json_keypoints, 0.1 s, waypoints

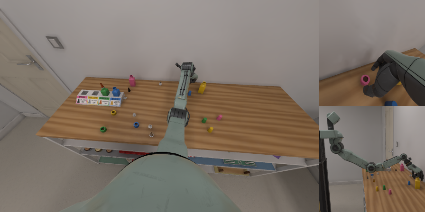R 880 -170 50, 19 16 -97, 62 -78 0, 39, tips 20 16 149, 20 96 150, 8 53 89, -13 49 80. Base. Head 5 50. Camera 107 7 638, 64 5 -77, 8 -100 0
{"arm": {"points": [856.2, -189.7, 165.7, 861.3, -147.5, 49.7, 897.8, -193.4, 49.4], "thumb": [19.6, 16.5, 148.6], "index": [19.7, 95.7, 150.1], "middle": [8.2, 52.7, 89.2], "ring": [-13.3, 48.6, 79.6]}, "base": [0.0, 0.0, 0.000], "head": [0.080, 0.879]}

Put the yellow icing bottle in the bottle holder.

{"arm": {"points": [856.9, -187.2, 161.7, 862.7, -145.0, 45.8, 898.9, -190.6, 45.7], "thumb": [19.6, 16.1, 149.3], "index": [19.8, 95.2, 150.2], "middle": [8.2, 52.7, 88.7], "ring": [-13.2, 48.8, 79.0]}, "base": [-0.1, 0.0, 0.001], "head": [0.082, 0.880]}
